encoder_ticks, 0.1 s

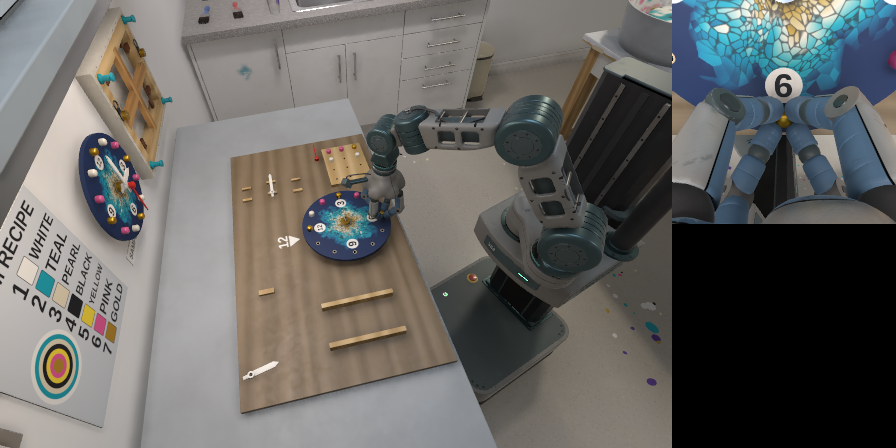R joints -50 110 28 88 0 63 93, 382 -244 64, 0 0 -100, -89 -46 0, 11, tips 0 -14 158, 14 0 157, 0 16 157, -16 0 157. Torso joints 548. Base. Camera 786 300 839, -27 -57 -77, -87 50 -6
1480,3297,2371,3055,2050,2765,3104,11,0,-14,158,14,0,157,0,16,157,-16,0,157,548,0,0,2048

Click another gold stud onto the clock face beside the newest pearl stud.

1479,3297,2370,3055,2051,2765,3104,0,0,-7,154,6,-1,153,0,6,152,-6,-1,153,548,0,0,2048
